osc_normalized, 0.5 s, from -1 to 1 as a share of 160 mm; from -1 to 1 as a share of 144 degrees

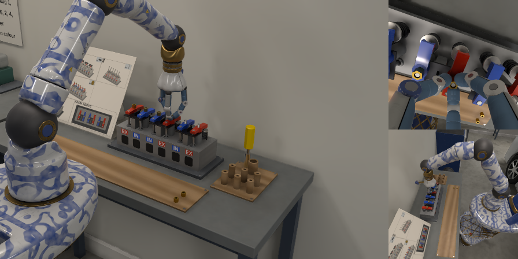R 568 -37 144, 0 0 -100, -20 -98 0, 7, tips 0 -11 147, 10 5 146, -10 6 146. Base. Camera -567 -798 737, 78 46 -43, 52 -85 4

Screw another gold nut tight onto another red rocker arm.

[0.002, 0.002, -0.003, 0.000, -0.001, -0.124, 1.00, 0.000, -0.002, -0.004, -0.001, 0.005, 0.000, -0.006, 0.004, 0.003, 0.000, 0.000, 0.000]
